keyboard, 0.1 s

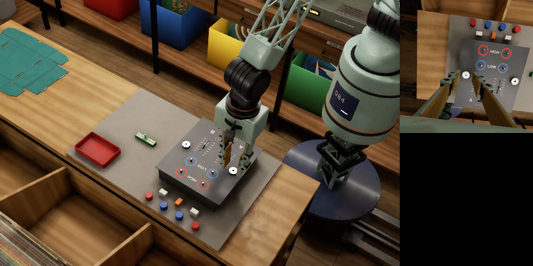R 138 1036 797, 0 100 0, -82 0 57, 40. Base. Camera 1154, 3 75 66, 100 -4 0

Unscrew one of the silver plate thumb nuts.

-
